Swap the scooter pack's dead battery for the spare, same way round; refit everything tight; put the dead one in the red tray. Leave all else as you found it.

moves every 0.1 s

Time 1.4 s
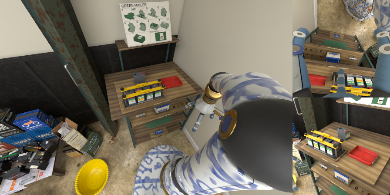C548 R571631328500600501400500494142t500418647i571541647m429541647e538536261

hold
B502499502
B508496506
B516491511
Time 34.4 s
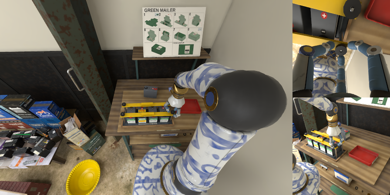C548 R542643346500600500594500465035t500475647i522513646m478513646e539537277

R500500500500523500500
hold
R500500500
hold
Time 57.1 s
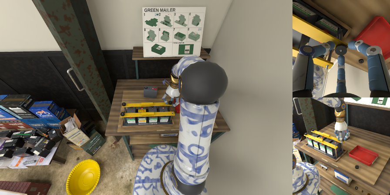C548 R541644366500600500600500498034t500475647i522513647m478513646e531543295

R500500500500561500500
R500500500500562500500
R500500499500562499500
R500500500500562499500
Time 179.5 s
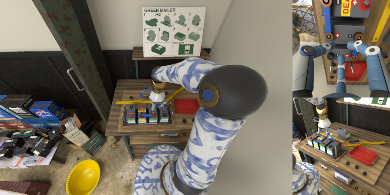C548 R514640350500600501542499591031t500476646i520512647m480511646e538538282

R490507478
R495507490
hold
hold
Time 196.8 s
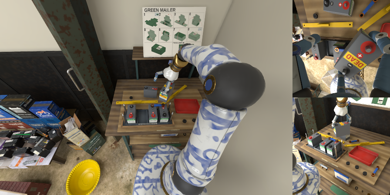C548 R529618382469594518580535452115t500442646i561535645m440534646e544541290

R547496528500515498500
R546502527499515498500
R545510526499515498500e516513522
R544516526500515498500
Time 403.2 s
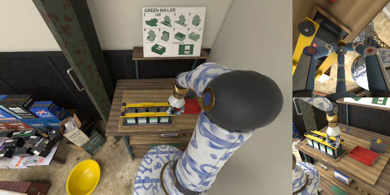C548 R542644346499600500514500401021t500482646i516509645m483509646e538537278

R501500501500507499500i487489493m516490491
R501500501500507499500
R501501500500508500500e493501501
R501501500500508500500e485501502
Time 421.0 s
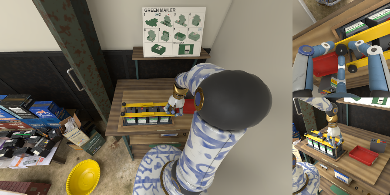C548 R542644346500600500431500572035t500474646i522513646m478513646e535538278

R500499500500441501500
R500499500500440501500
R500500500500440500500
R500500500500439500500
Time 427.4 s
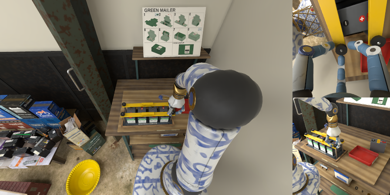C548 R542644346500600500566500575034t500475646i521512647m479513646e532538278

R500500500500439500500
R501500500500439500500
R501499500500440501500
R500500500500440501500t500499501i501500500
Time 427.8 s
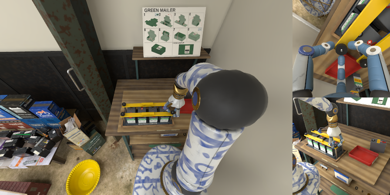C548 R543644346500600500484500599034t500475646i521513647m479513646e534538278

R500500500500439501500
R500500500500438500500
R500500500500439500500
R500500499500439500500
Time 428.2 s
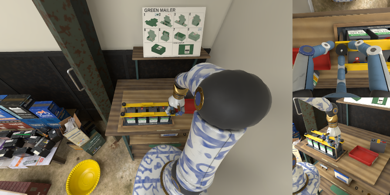C548 R543644346500600500408500540035t500474647i522513647m479513646e535538278

R500500500500443501500
R500500500500464501500
R500500500500486500500
hold
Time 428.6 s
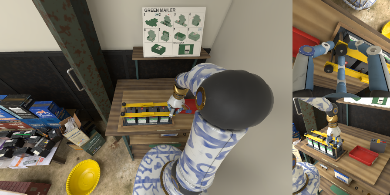C548 R543644346500600500400500497035t500474647i522513647m479513646e535538278

hold
R500499500500502500500t500504500i498498500m501499501
R499499500500503500500t500506500i496497500m503498501
R499499500500504500500t500506500i496498500m504498500
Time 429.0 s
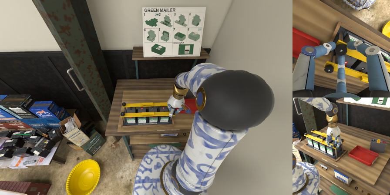C548 R542644346500600500400500499031t500477647i521511647m479512647e535538278

R500500500500508500500t500506500i495498500m505497500
R501500500500527500500t500502499i499500499m501499499
R500500500500548500500t500508496i491495495m509494495e495500501
R500500500500559499500t500513493i485491491m516490490
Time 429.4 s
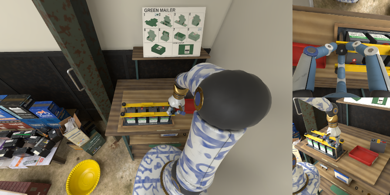C548 R542644346500600500411500546022t500481646i517509646m483510646e534538278

R500500500500561499500t500517491i479489488m521488488
R500499500500562500500t500518491i478488487m522488487
R500499500500562500500t500518490i477487485m522488486
R500499500500562500500i477487486
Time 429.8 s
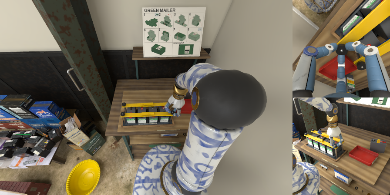C548 R543645346500600500469500595020t500482646i517509645m485509645e533538278

R499499500500561499500m521488487
R500499500500561499500
R500499501500562499500
R500499501500562500500e494501500
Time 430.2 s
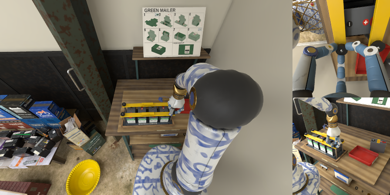C548 R542645346500600500564500577020t500482646i517509645m484509645e532538278

R500499500500561500500
R500499500500561499500
R501499501500562499500
R501499501500562499500
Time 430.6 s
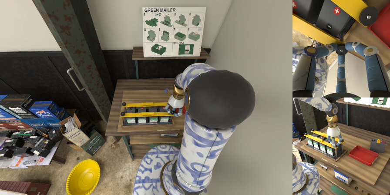C548 R542644346500600500600500500020t500482646i517508645m485509645e530538279

R501499501500562499500t500519490i476489486
R501499500500562499500e490501500
R501499500500562499500i475495487m519483487
R500498499500562499500i474499487m517480486
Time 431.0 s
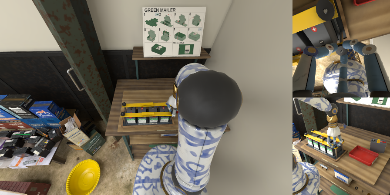C548 R542644346500600500563500422020t500483645i518501644m489515645e526539279

R501498499500558499500i473501487m515478487
R501498499500537500500i472502487m514476487
R501498499500515500500i472503487m513474487
Rt501517491i471505487m512472486
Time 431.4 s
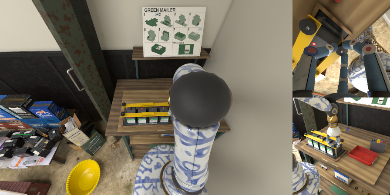C548 R542644346500600500524500403020t500483645i518501644m489516645e523539279

hold
Rt501513493i477502490m512478489
R500498498500500500500t500505498i493500497m504494497
R500498499500499500500t500499500i501500500m500501500
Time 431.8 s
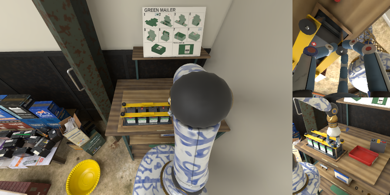C548 R542644346500600500524500403022t500482646i519500644m489516645e523539279

R500498499500500500500t500499500i501501500m499501500
Rt500499500i501502500m498500500
R500498499500501500500t500499500i501503500m497500500
R501496499t500495499i503506500m494501500
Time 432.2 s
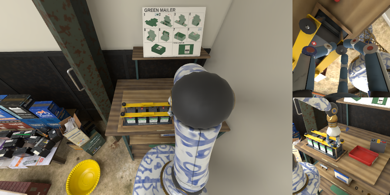C548 R542644346500600500523500403026t500480646i521501645m487517645e524539279

R501490500t500487500i510511501m487502501
R502483503t500482500i513515501m482503501
R509477515501499500500t500482501i514515502m481505501
R519474528503499501500t500483500i514513501m481507500
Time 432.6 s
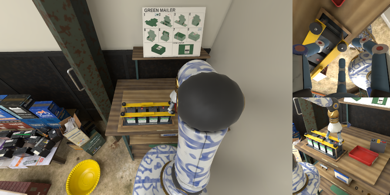C548 R545636350500600502524502403063t500459646i535518646m467521646e526538278

R529481542506499501500t500483500i515511500m482508500
R534491550507499502500t500483500i516510500m483508500
R537498555508498502500t500483500i516510500m483509500
R538502556509498502500t500483500i516510500m484509500
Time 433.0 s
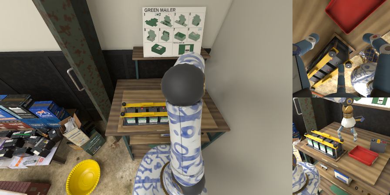C548 R557632368497600509526510404103t500440647i552529647m449530647e522544295

R539504555509498502500t500485501i516509500m484509500
R539507555509498502500t500486501i514508500m486508500
R538509555510499502500t500492501
R538509555510499502500t500494499m496502500
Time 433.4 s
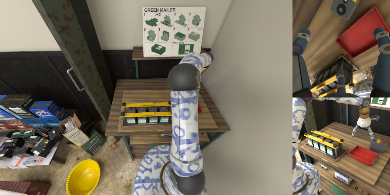C548 R572634392493598520528521406142t500421648i570540647m430541647e530556315

R538508555510498502500i501501500
R538509554509498502500
R534511549508499502500
R528514540506500501500
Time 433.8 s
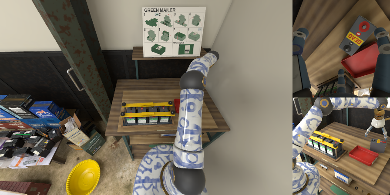C548 R588639416489595530529532410142t500418647i571541647m429541647e546572330

R517515525504500500500
R508513512503500500500
R502507504
hold
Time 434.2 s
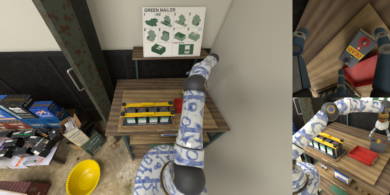C548 R591643421489594533529535411142t500418647i571541647m429541647e552580334

hold
hold
R499508499
R498516499
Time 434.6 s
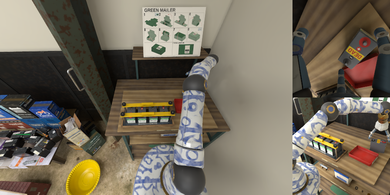C548 R591646421489594533529535411142t500418647i571541647m429541647e552579334

R498519499
R500518499
R500516499
R500512500
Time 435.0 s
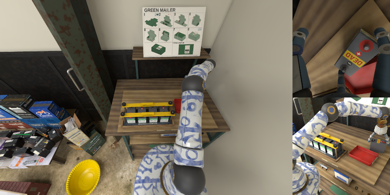C548 R591653421489594533529535411142t500418647i571541647m429541647e551581335

R500507500
R500503500
R500501500
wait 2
Rt500503500i497499500m502499500
Rt500509500i492496500m507496500
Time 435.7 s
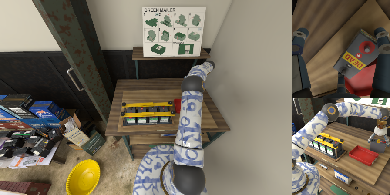C548 R591654421489594533529535411142t500419647i570541647m430540647e551582335

Rt500512500i490494500m510494500
Rt500511500i491494499m509495499
Rt500507500i495497500m509495500
Rt500505500i502502500m498502500
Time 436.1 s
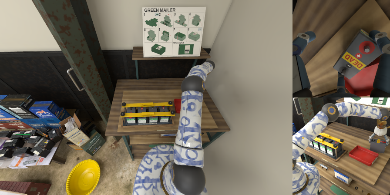C548 R591655421489594533529535411124t500433647i562535646m438535646e551582335

Rt500504500
Rt500505500
Rt500506500
Rt500503501i486492503m514492503
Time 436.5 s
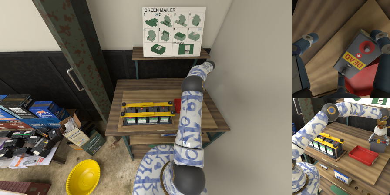C548 R591654421489594533529535411124t500439647i565538647m435538647e551581335

Rt500494500i498498500m502499500
Rt500499499i501501499m499501499
Rt500502500i492496501m508496501
Rt500519501i469482502m531482502
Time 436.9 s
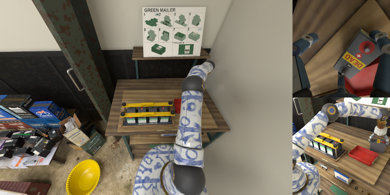C548 R591654421489594533529535411123t500438647i563536647m437536647e551582335

Rt500534497i448470494m552470494
Rt500536493i442468488m559468488
Rt500522494i442473487
Rt500506498
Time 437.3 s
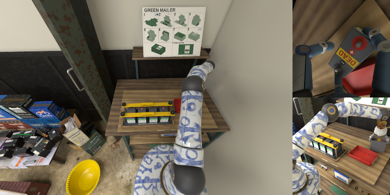C548 R591655421489594533529535411084t500477642i560519648m439520648e551582335

Rt500468504i487507498m514506498
Rt500465505i488510498m513510498
Ri486510497m515509497
Ri483503499m518503499
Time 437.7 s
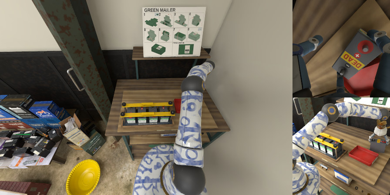C548 R591655421489594533529535411113t500445647i561532645m438533645e551582335

Ri480499500m521499500
Ri478497500m523497500
Ri476495501m525495501
Ri474494501m527494501
Ri472493501m529493501
Ri470492500m531492500
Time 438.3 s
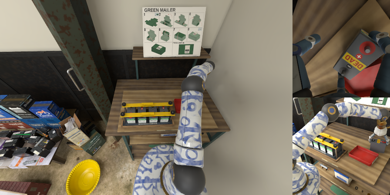C548 R591655421489593534529536411116t500442647i561534644m439534644e551582335

Ri467491500m533491500
Ri465490500m534490500
Ri463489500m536489500
R500497499i461489499m538489499
R500496499i460488498m541488498
R500494499i458488498m542488498
R500490499i456488497m544488497
R500487499i454487496m546487496
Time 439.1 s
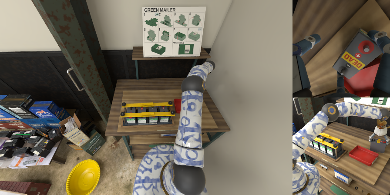C548 R591654421489593534529536411114t500442647i561532645m439532645e551581334

R500483499i452487495m548487495
R500483498i450487494m549487494
R500487498i449487494m551487494
R499491498i448487493m552487493
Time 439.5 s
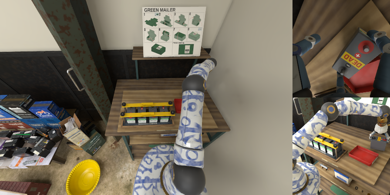C548 R591650421489593534529536411113t500442647i560531645m439530645e551580334

Ri448488493m552488493
hold
Ri447489493m553489493
hold
